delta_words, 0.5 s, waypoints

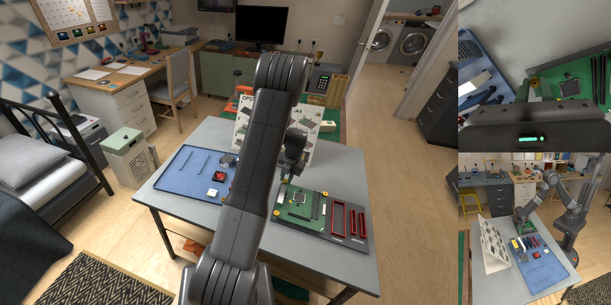R 249 687 612, 0 100 0, 80 0 -60, 22. Base. Camera 744, 0 65 76, 100 0 0

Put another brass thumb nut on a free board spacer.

R left 1 down 8 cw 6 close 22 B500500500
